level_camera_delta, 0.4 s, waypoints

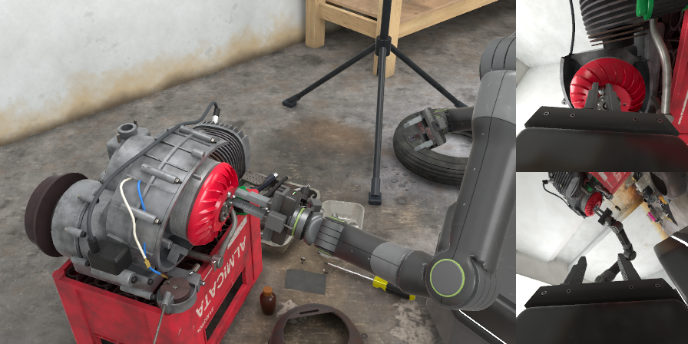R 391 802 1279, -63 -23 -74, 38 74 -56, 58. L -68 711 913, -90 -19 40, -28 94 -18, 13. Camera 1117, -2 58 82, 100 4 0

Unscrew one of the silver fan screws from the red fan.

R499500500499500501500 L501493498594520459495
